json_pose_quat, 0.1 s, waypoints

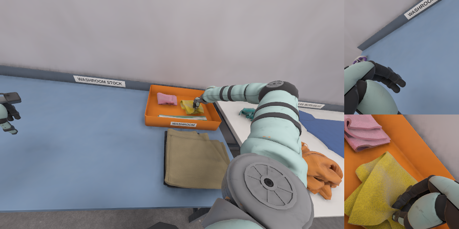R 484 -658 836, 0 0 -100, 81 -59 0, 1, tips 11 39 102, 19 51 104, 3 54 104. L 630 90 993, 0 0 -100, -100 2 0, 53, tips 13 -7 104, 18 -72 106, 3 -72 105. Base. Head -43 31. Camera 175 -63 1296, 49 -58 -65, -67 -73 15
{"right": {"position": [0.484, -0.658, 0.836], "rotation": [0.000, 0.892, 0.451, 0.002], "gripper": 0.001, "thumb": [0.011, 0.039, 0.102], "index": [0.019, 0.051, 0.104], "middle": [0.003, 0.054, 0.104]}, "left": {"position": [0.630, 0.090, 0.993], "rotation": [0.000, 0.700, -0.715, -0.001], "gripper": 0.053, "thumb": [0.013, -0.007, 0.104], "index": [0.018, -0.072, 0.106], "middle": [0.003, -0.072, 0.105]}, "base": [0.000, 0.000, 0.000], "head": [-0.750, 0.548]}

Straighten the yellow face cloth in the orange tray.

{"right": {"position": [0.485, -0.658, 0.833], "rotation": [0.006, 0.894, 0.449, 0.002], "gripper": 0.000, "thumb": [0.018, 0.069, 0.082], "index": [0.017, 0.030, 0.094], "middle": [0.004, 0.043, 0.099]}, "left": {"position": [0.630, 0.089, 0.993], "gripper": 0.054, "index": [0.018, -0.073, 0.105], "middle": [0.003, -0.073, 0.105]}}
